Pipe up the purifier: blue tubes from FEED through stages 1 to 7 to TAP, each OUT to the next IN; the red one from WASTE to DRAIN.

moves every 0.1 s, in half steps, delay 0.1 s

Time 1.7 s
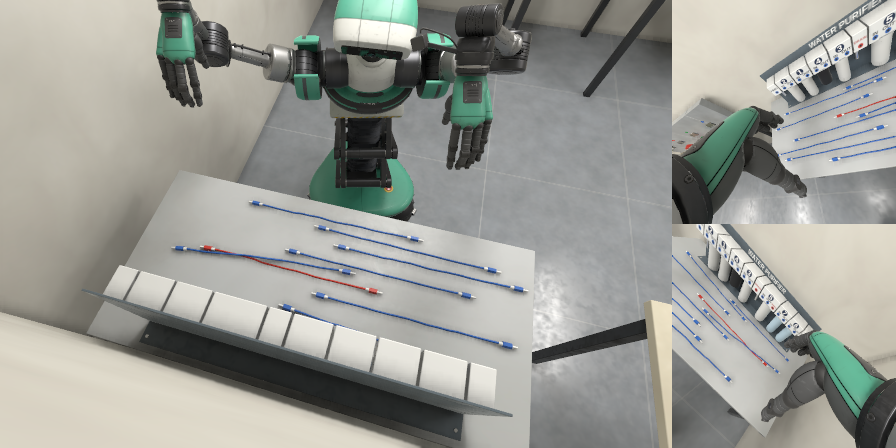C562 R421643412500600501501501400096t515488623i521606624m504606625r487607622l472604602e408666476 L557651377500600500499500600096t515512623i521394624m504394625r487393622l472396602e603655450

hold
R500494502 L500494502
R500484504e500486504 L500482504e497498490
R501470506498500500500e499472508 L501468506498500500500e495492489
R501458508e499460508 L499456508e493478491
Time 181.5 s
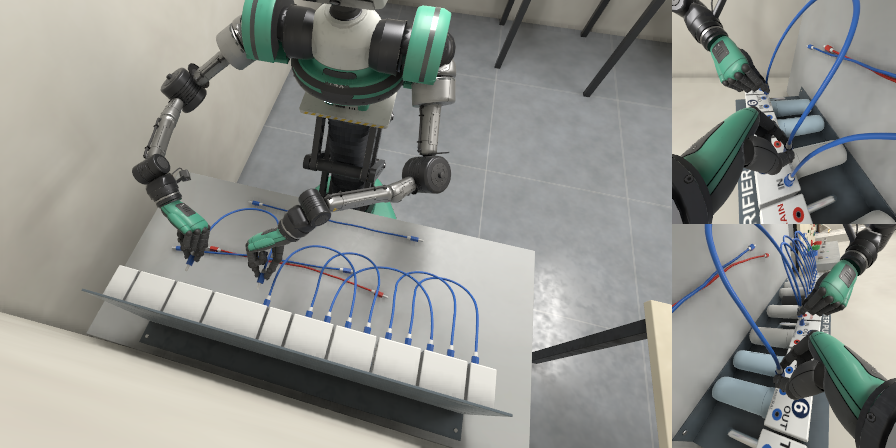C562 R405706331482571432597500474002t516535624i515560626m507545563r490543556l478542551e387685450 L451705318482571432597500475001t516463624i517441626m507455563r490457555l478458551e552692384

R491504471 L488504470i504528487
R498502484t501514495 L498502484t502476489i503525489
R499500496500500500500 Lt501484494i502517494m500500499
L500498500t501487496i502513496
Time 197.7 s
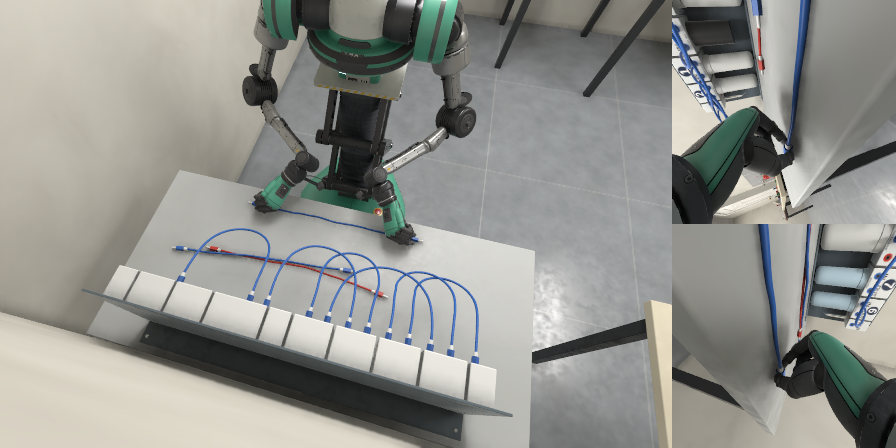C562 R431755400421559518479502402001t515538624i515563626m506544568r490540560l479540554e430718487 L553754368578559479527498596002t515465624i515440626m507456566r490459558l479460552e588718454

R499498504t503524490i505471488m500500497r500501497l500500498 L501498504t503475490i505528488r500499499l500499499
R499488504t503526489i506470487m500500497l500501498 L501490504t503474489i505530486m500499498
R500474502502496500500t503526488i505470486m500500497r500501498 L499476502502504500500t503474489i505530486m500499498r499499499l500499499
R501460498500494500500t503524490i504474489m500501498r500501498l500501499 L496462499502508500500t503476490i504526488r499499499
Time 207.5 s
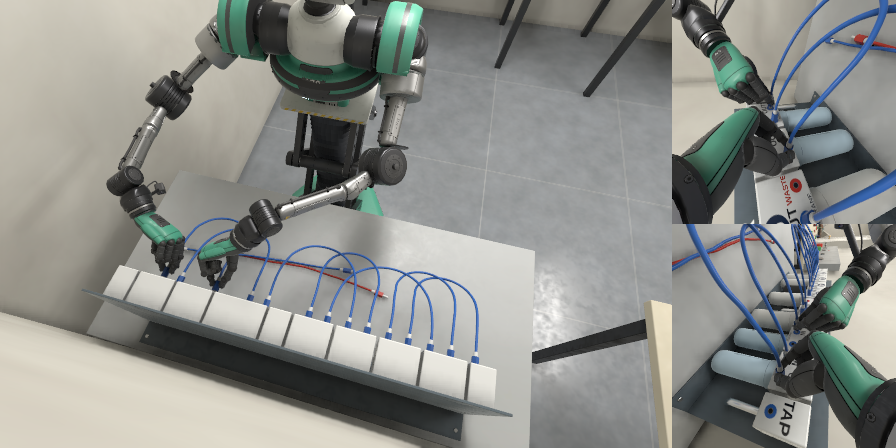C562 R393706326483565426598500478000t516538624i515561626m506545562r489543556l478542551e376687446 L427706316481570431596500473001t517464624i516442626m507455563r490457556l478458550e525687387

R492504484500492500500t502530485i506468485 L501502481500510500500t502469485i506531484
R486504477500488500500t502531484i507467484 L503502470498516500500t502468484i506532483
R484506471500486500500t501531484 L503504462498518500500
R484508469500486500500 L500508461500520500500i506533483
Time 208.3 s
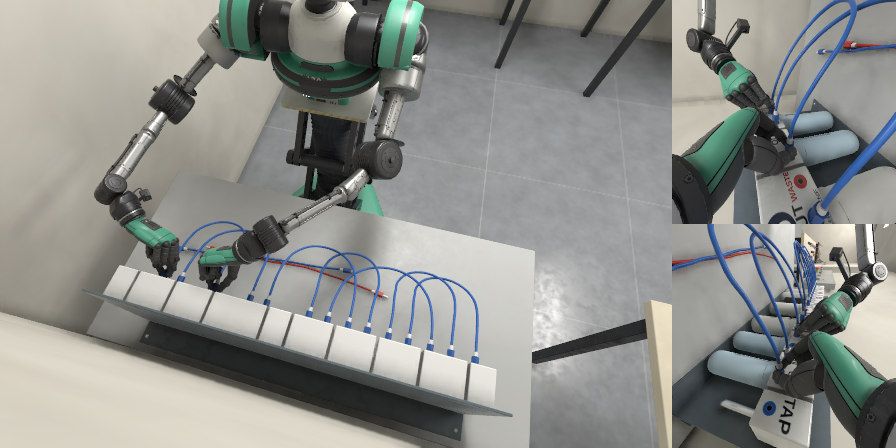C562 R391706323497565424600500495000t522541622i515562626m506545562r489543556l478542551e380684437 L427705312466570437588500453000t524460622i516440626m507455563r490457556l478458550e521681385

R484508471500496500500 L503510464
L502510467500500500500
hold
hold
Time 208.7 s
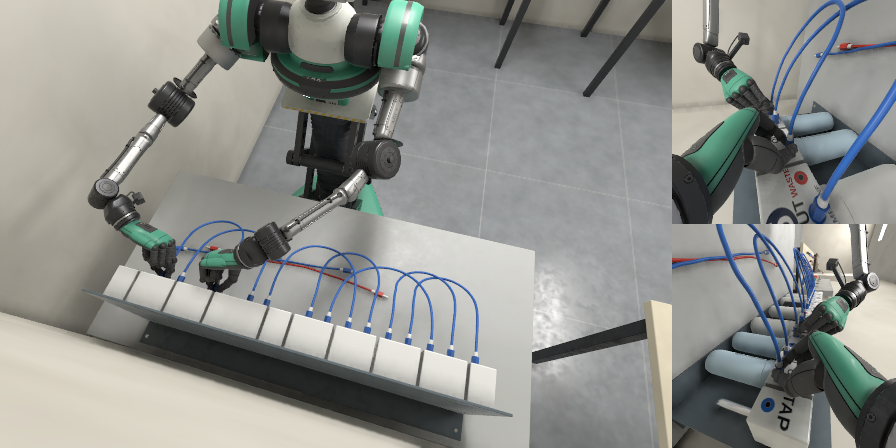C562 R390706322499565424600500499000t523542622i515562626m506545562r489543556l478542551e381684435 L427705312464570438587501450000t526458621i516439626m507455563r490457556l478458550e520680385

R491510482t497521491i505473489 L500510475t496482492i505529487
R495508487t499507497i502490497 L499508482t498494498i501510497
R498508490t500499500i500501500 L500508490t500501500i500499500
R502506493t500499500i500501500 L499506496i500499500
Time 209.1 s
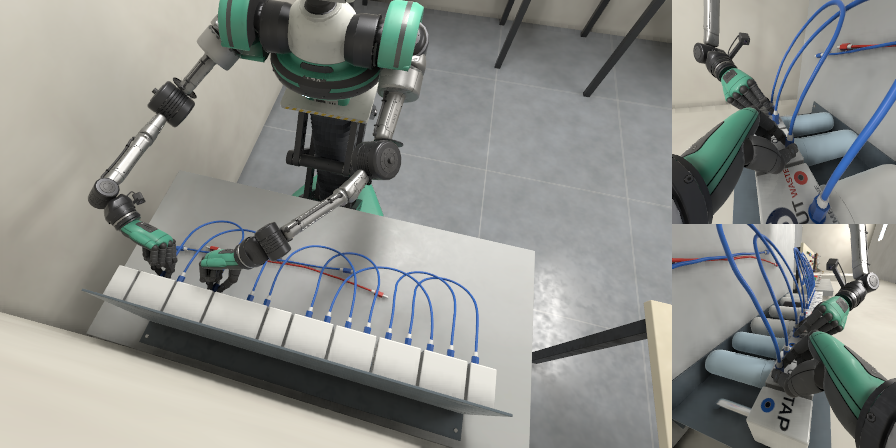C562 R390706322499564424600500498000t523541622i515563626m506545562r489543556l478542551e380684436 L427705311464570438587500450000t527458621i515438627m507455563r490457556l478458550e521681385

R503506497t499498500i499501500 L499504502t499502500i500499499
R505502503t499498500i499502500 L500502506t499502500i500499499
R505498505t498494500i499505499m500500502r500499501l500499501 Lt497507501i499495499m500500502r500501501l500501501
R503496503t495487501i500507499m500497504 L501496504t493515502i500491499r500501502l501503503
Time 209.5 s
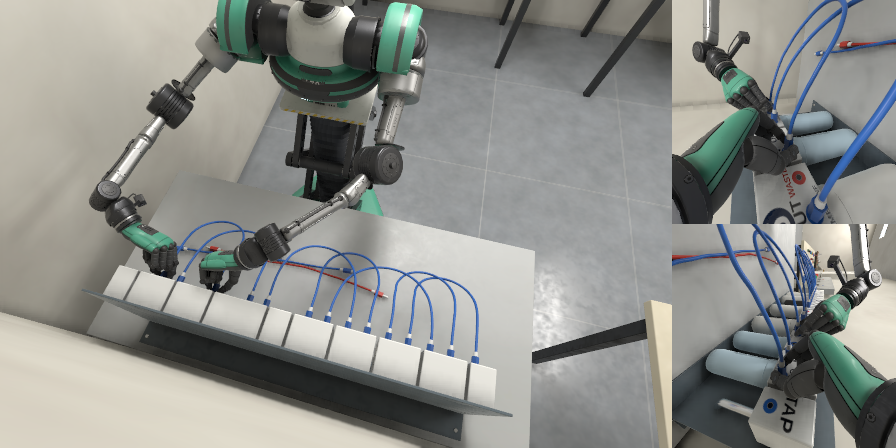C562 R391707322498565424600500497005t523536623i515566626m506545563r490543556l478541551e380685437 L427706312465570437587500451003t526463622i515435626m507455563r490457556l478458551e522683385

R500496502t492485501i500504499m500499504r500498506l501498505 L500496502t491515503i500494500m500501507r500500505l500501504
R500498502498500500500t494491501m500499507r500499504l501499504 L500498502498500500500t493509502i500498500m500502508r500501504l501502504
R502502508492504502500m500500506r500498507l501498504 L502502508492496502500t496503501m500501508r500501507l501501505
R503504514486510501500m500500502r500499505l501499503 L504504516485490506500t498500500m500500502
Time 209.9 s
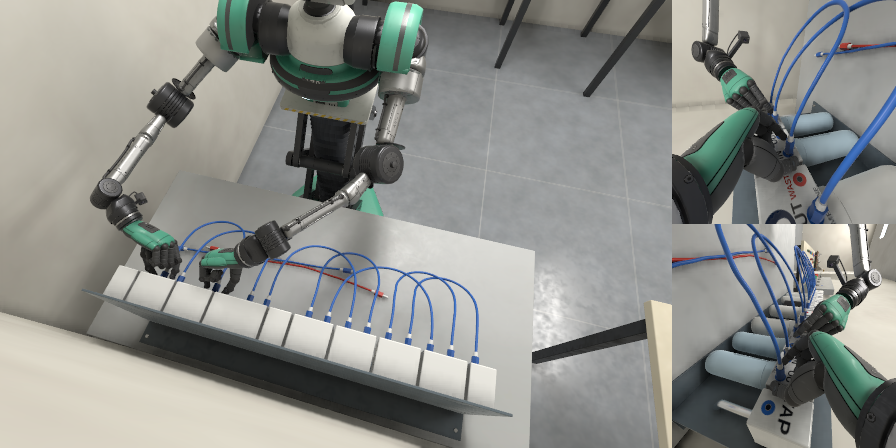C562 R391707322498564423600500497018t516524624i515570625m506543569r490541561l478539555e379686439 L427706312465569437587500451018t517476624i515429626m507457571r490459560l478461555e524684386

R508506523480514503500m500500502 L504506524478484510500t498500500m500500502r500501504l500499503
R511504528474516502500t499503500i500498500m500500503r500500502l500501503 L504506532472480511500t499496500i500503500m500500502l500500502
R512506530472518503500t499505500i500496500e482526575 L504508534468480512500t499495500i500506500r500500501
R509506529474518502500t500504500 L504508534468480514500t500498500i500503500
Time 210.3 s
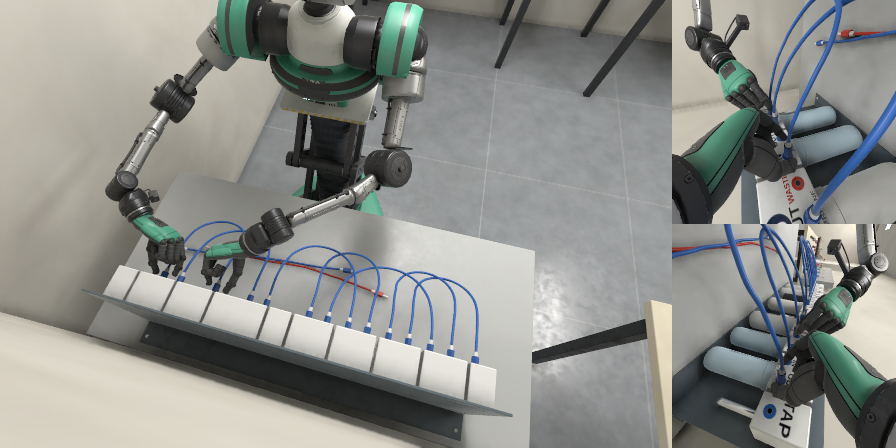C562 R393708326488552415599501487017t515525624i515570625m507543573r490540566l479539559e376692452 L428707317469555422592498462016t515474625i515431626m507457574r490460565l479461559e532695391

R508506525476516502500t500503500i500496500 L505506528474482513500t500491498i501509498m500500499
R509504520480512501500t501506499i501493499l501500499 L503504520480486509500t500499500i500502500m499500500
R505502511t500501500i500499500l501500500 L500502510486492503500t500493498i501508498m500500499r500500499l500499499
R501502504496502501500t501506498i501493498l500500499 L501500504494496501500t501487496i502513496m500500497r500500497l501500498
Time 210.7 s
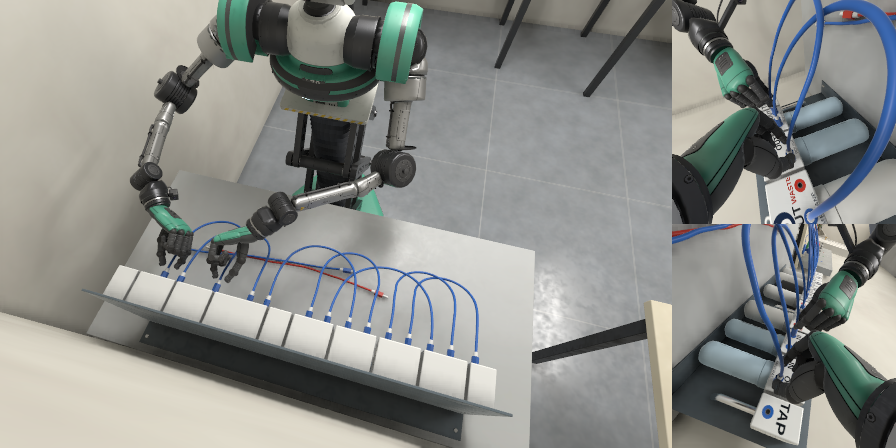C562 R394708331479538410597499477008t515530624i515563625m507543574r490540566l479539559e375694461 L429707322474539411596500472007t515469624i516437625m506457574r490460566l479461559e534704398

R500500500t501516495i502485495m500500497r500500497l500500498 Lt500502501i500498501m500500501r500500501l500500501
Rt500501500i500499500m499500500r500501500l500499500 Li498492502r500500501l500500501
Rt500505499i500496499m500500499r500501498l500500499 Lt499510502i498490502
Rt499490503i498510503m500500502r500500502l500500501 Lt500504501i499496501
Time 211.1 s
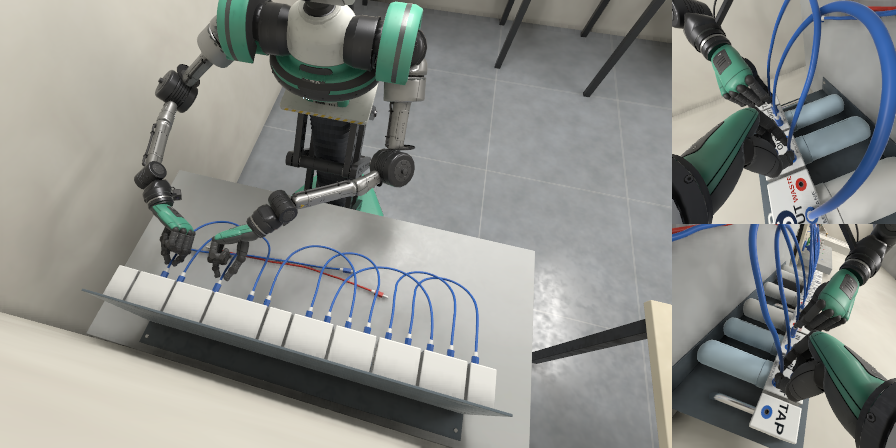C562 R394708331478537410597500477000t516537622i516558623m506543573r490540565l479539559e375694461 L429707322475538411596500473007t515469624i515437625m506457574r490460566l478461559e534704398

Ri499508502 Lt500501500i500499500
Rt500492502i499507502 L500500500
Rt500503500i500498500 Lt500495500i500504500
R504496499t500507500i500495500 Lt500494500i500505500
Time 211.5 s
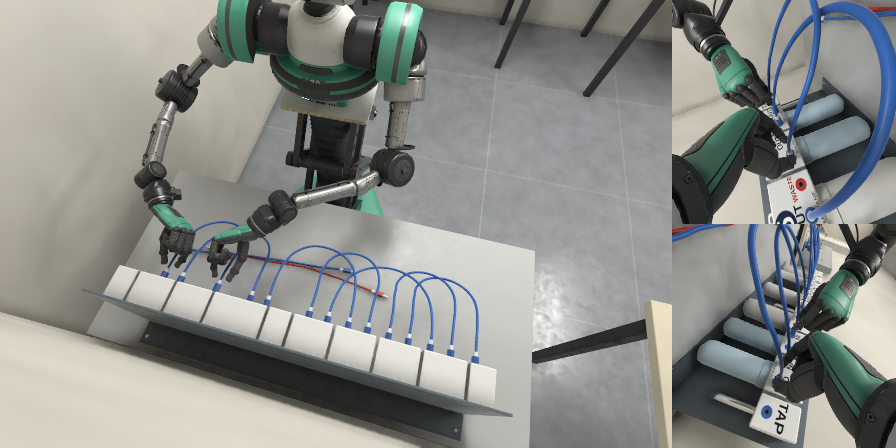C562 R394708331478537410597500477010t515529625i515565626m506543574r490540566l478539559e375694461 L429707322475538411596500473010t515471624i515435625m506457575r490460566l478461559e534704398

R506494499i501494500 L500500500i501505500
R506496499t500505500i501495500 Lt500495500i501506500
Rt500505500i501495500 Lt500495500i501505500
Rt500505500i500495500 Lt500495500i500505500
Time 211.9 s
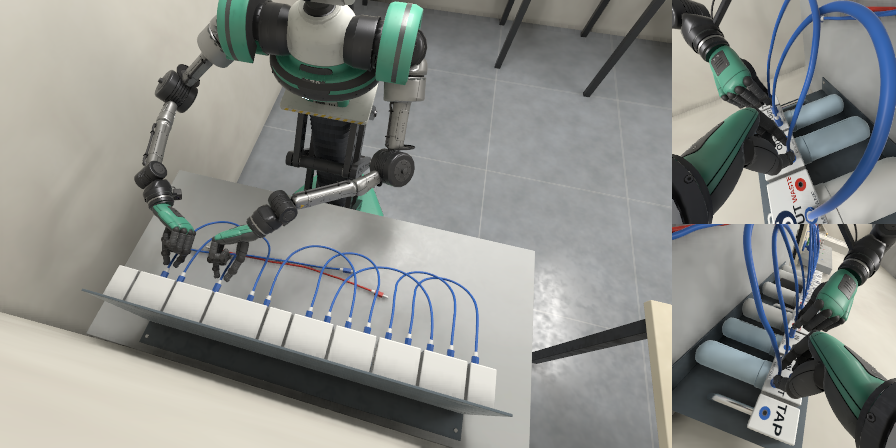C562 R395707331478537410597500477000t515536625i516558626m506543574r490540566l478539559e375694461 L429707322475538411596500473000t515464625i516442626m506457575r490460566l478461559e534704398

Rt500506500i500495500 Lt500495500i501506500
Rt500507499i501494499 Lt500494500i501506500
Rt500503499i501493499 Lt500492499i501507498
L501500496t499493499i500505499
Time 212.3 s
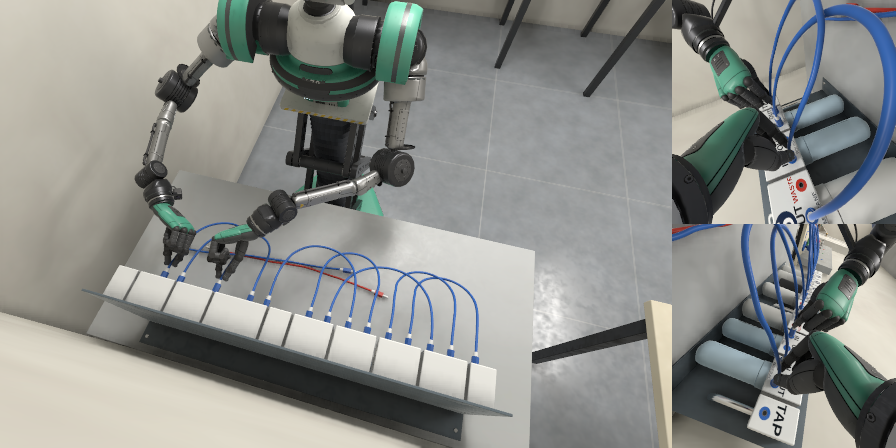C562 R395707331478537410597500477000t515537626i516555626m506543574r490540566l478539559e375694461 L429707322475537411596500473000t515463626i517445627m506457575r490460566l478461559e534704399

R501500496t501513496i502490497r500500499 L499500494t501481493i503520493m500500498r500500499l501500499
R498500492t502529489i504477489m500500497r500500497l501500498 L498500490t503468484i506533483m500500497r500500497l501500497
R497500486t504542479i507466479 L496500484t505458476i509542475m500500497
R495500481t505544476i508462475m500500497r500500497l501501497 L497500478i509541475m500500497r500500497l501500497
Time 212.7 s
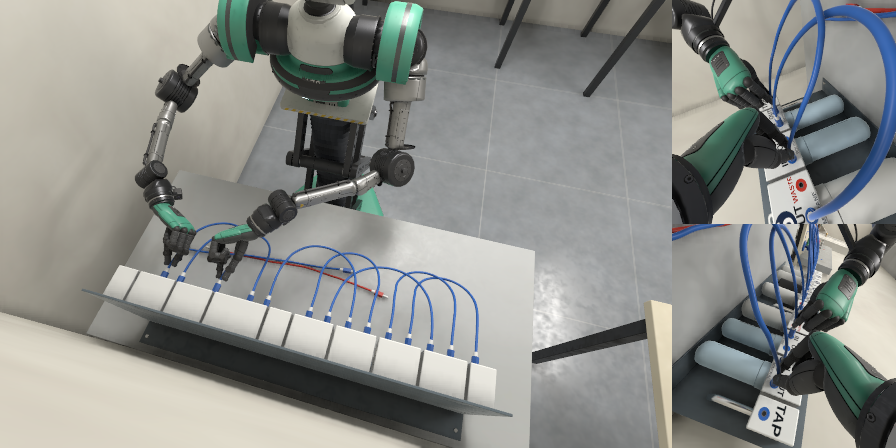C562 R395707331478537410597500477000t516537626i517553626m506543572r490540564l479539558e375694460 L429707322475538411596500473000t515462626i517446626m506457572r490460564l479461557e533704398

R494500475m500500497r500500497 L498498474m500500497r500500497l501500498
R492500469i508462476m500500497r500500497l501500498 L496500468m500500497l500500498
R489500466m500500497r500500497l500500498 L497502462m500500497r500500497l500500498
R486500460500502500500m500500497r500500497l500500498 L497504455t505460478i508539477m500500497l500500498
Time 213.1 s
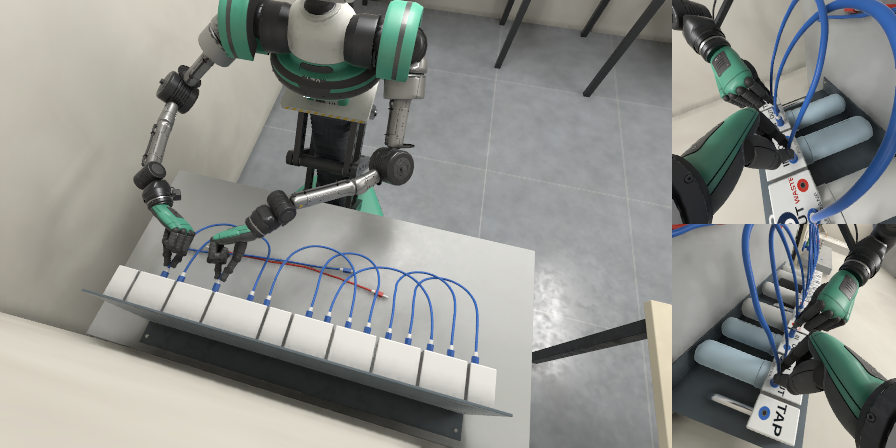C562 R395707330479538410597500477000t516538625i517554626m506543569r490540561l479540555e376695458 L428706321475538411596500473000t515461625i516446626m506457569r490460561l479461555e532702397

R485500456m500500497l500500498 L498504451t504464482i507535481m500500497r500499497l500499498
R485500458m500500497r500501497l500501498 Lt503469486i506530485
R484500461m500500497l500501498 L500508452t502475490i504525489m500499499r499498499l500499500
Rm500501498 L502508452t501480493i503519493m500499500r499499501
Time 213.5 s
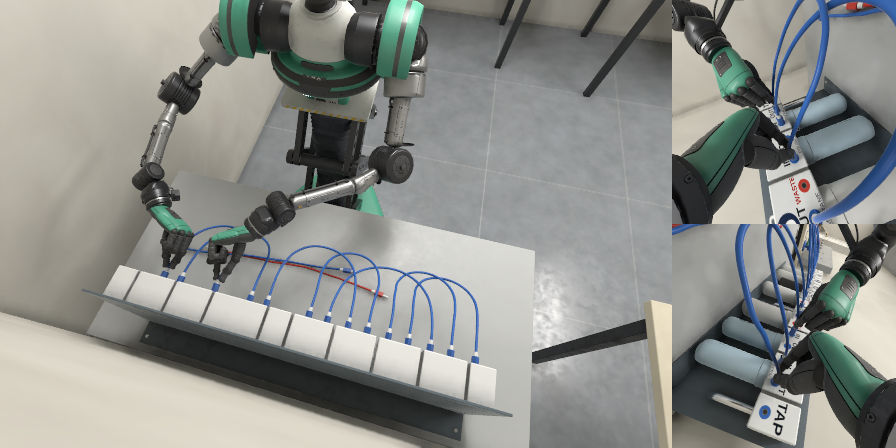C562 R394707329479539410597500477000t516538625i517554626m506543565r490540558l478540552e377695457 L428706320474538411596500472000t515462625i517446626m506457565r490459558l479460552e532701396

R484500461r500501499l500501499 Lt501486496i502513496m500500502r500500502l500500502
Rm500501499 Lt500488496i501511496m500500503r500500503l500500502
R484498461r500502499 L500506459m500500504l501501502
Lt500486496m500500503r500500502l501500502
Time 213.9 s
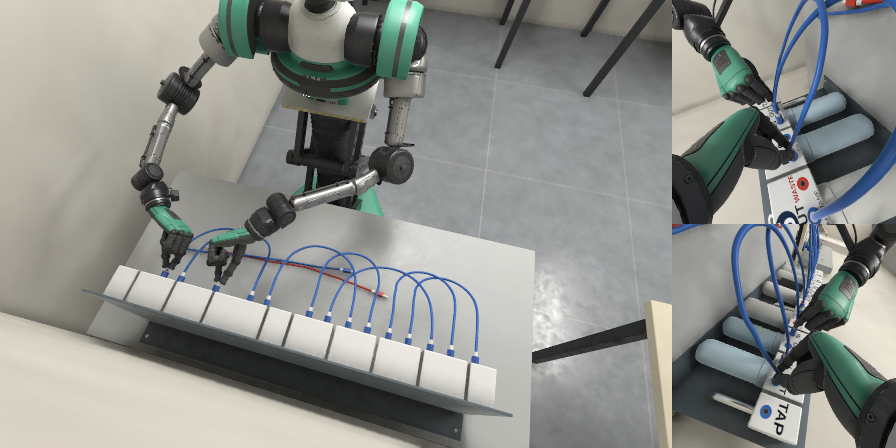C562 R394708329479539410597500477000t516537625i517554626m506545563r490541556l478542551e376695457 L428706319474538411596500472000t515464626i517448626m506456568r490459560l478460554e532701396

Lt500485496r500501502
Rr499501500 Lt500484496l500500501
R489494464t504541478i507463477 L502506460t500485496m500500501
R493496471t502528487i504475487m500500503r500499502l500499501 L502506467t500492497i500502499m500500502r500500501l500501501
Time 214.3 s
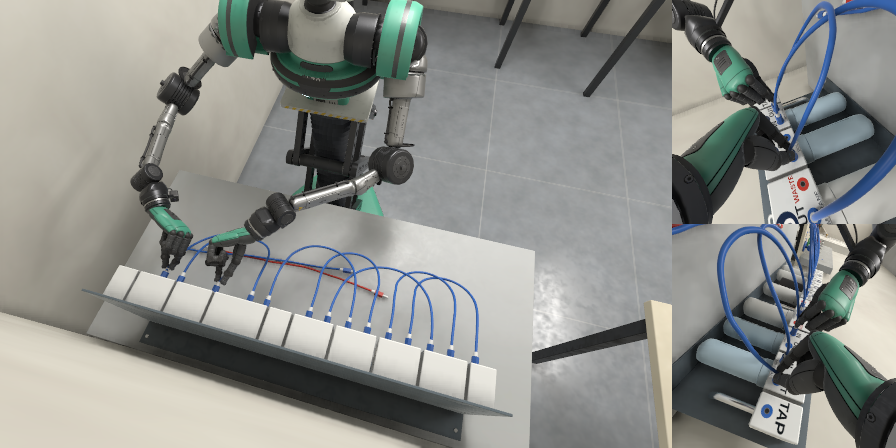C562 R393708329479539410597500477000t516537625i517554626m506545563r490543556l478542551e376695457 L428706319474538411596500473000t515464626i517448626m506456570r490459562l479460556e532701396

R497496478t500504496i500499497m500498507r500498506l501499503 L502506475t500504498i499488501m500500503r500500502l500500502
R500496484t499488499i498515499m500500508r500497507l501498505 L502506483t500511498i498479501m500500503l501501502
R501498489t498485500i497517500m500500506r500499507 L503508489t499512499i498481499r500500502l500500502
R506502499t498483501i497518501m500500502 L499506504i499489498r500500502
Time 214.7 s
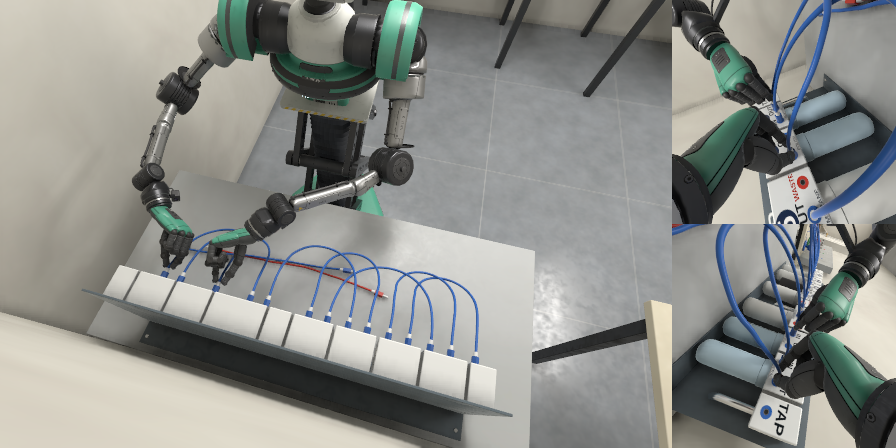C562 R394707328478538410597500476004t516533624i516561625m506544570r490540562l479540555e376695457 L428707317476538411596500474010t515470624i515435627m506456573r490459564l479461558e533702396

R507498513t499493500i499506500m500500502r500500502l500500502 L499498515t500504500i500498499m500500501l500500501
Rt500499500m500500502r500500502 Lt500501500
R502496510t500504500i500498500m500500503r500500501l500500503 L500494510t500498500i500502500
R501490504t501510499i501494499m500500501l500500502 L503490503t500494499i500503499
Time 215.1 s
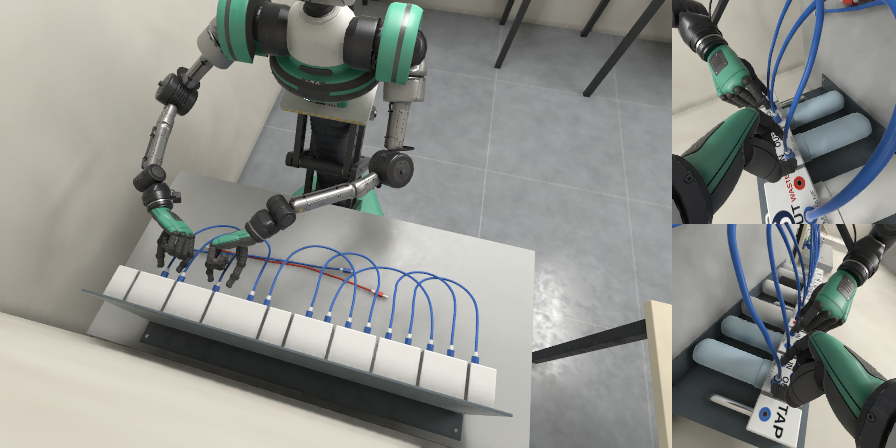C562 R395707329478537410597500476020t515522624i515571625m507544573r490540566l478540558e375694459 L428707319475537411596500473019t515477624i515429625m506456574r490460566l478461559e533702397

R501482506t500503500i500498500m500500501 L503482505t501484496i501512497m500500498r500500498l501500498
R502468516504500499500t501506499i501495499 L506470515504500499500t500499500i500501500m499500500r500501500l501500500
R501462529510500498500t501514496i502486496m500500497r500500497l501500498 L511460528510500498500t501492498i501509498m500500499r500500499l500500499e515486486
R500462541517502496500t500502500i500498500m499500500r500500499l501500500 L518460539517498496500t499508502i499496502m500500501r500500501l500500501e521478478
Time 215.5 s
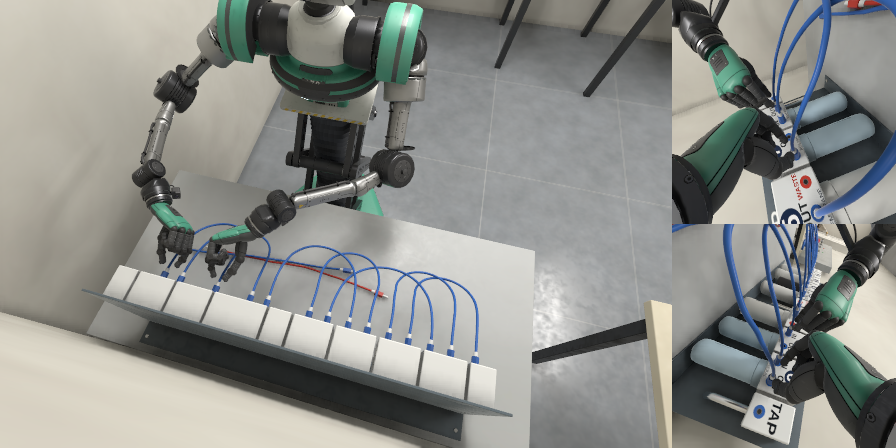C562 R395703332478539411597500476010t515530624i516566624m507544574r490540566l478539559e373691461 L429703322475539411596500473007t515468623i516435624m506457573r490460565l479461559e535702396

R499470546524502496500t499493502i499505502r500500501 L521466542523498492500
R497480538523502494500m500500502 L517478535523498492500
R496488526517502496500t500494501r500500501 L512484524517498496500
R499494513 L505494513
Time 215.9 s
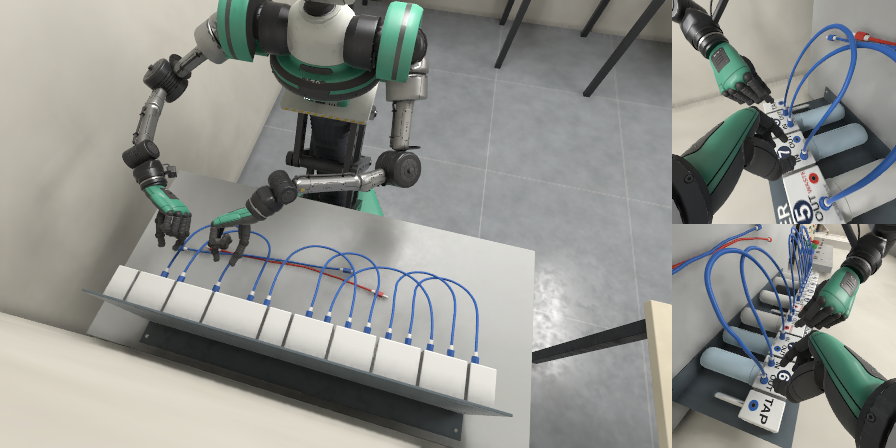C562 R395698341478554418597500474014t515527625i515567626m506544574r490540566l479539559e368685465 L433697330479553418597500475014t514474624i515433626m506457574r490460566l479461559e537699393

hold
hold
R500500500
hold
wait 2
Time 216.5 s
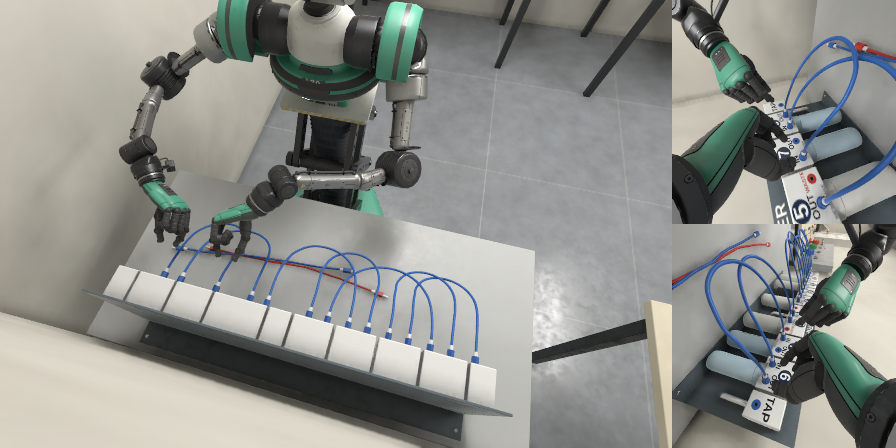C562 R395698341478554419597500474014t515526624i515567626m506544574r490540566l479539559e368685465 L433697331479554419597500475015t514474624i515433626m506457574r490460566l479461559e537699393

B499496500
B495488500
B491478500
B489472500
B489473500
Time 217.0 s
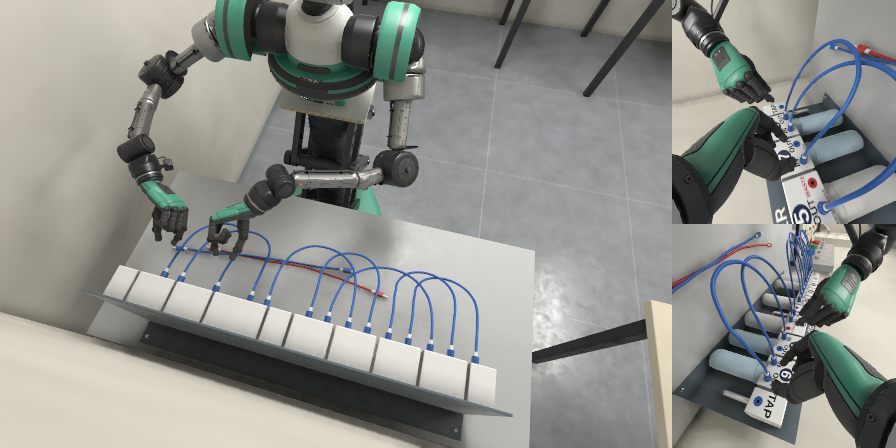C562 R390698344478555419597501474014t515526624i515567626m506544574r490540566l479539559e362685469 L429697334479554419597501475015t514474624i515433626m506457574r490460566l479461559e531699398

B492481500
hold
B500499500
B500500500
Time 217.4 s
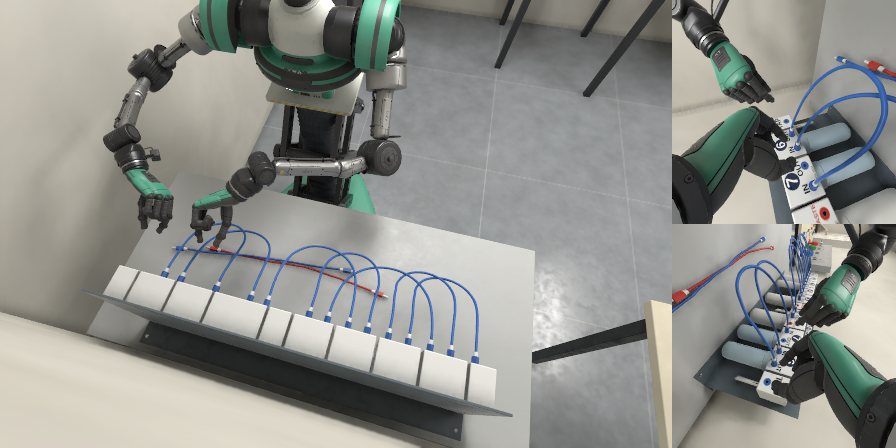C562 R383698350478554419597500474014t515526624i515567626m506544574r490540566l479539559e357685473 L421697339479554418597500475015t514474624i515433626m506457574r490460566l479461559e526699401

B500498500
B499497500
B498495500
B497494500
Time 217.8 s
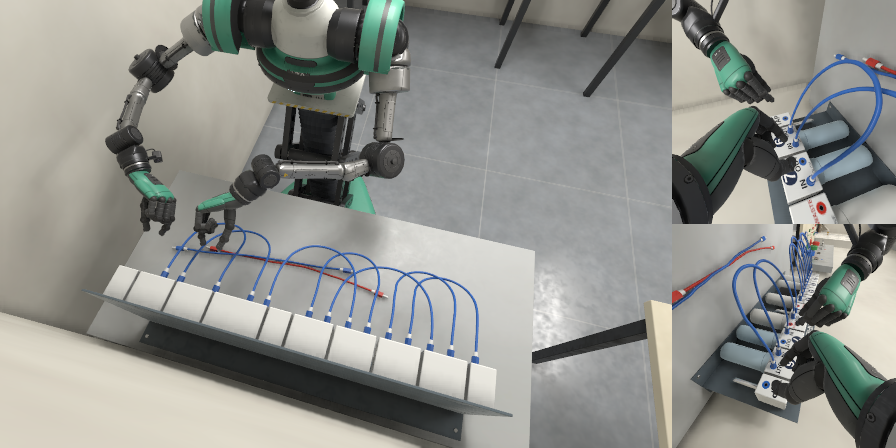C562 R383698350478554419597500474014t515526624i515567626m506544574r490540566l479539559e357685473 L421697339479554419597500475015t514474624i515433626m506457574r490460566l479461559e525699402

B498494500
B498494500
B497493500
L500500500 B496492500
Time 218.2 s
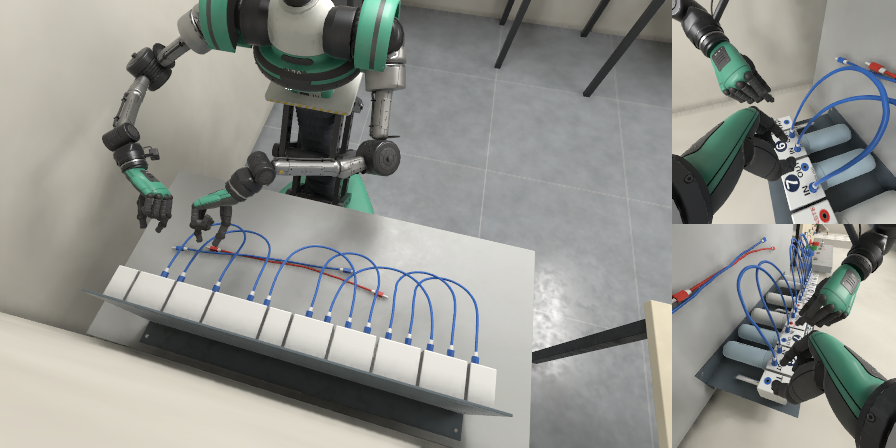C562 R381698351478554419597500474014t515526624i515567626m506544574r490540566l479539559e354685475 L419697340479554419597500475015t514474624i515433626m506457574r490460566l479461559e523699403

B496491500
B497490500
B496490500
B496490500
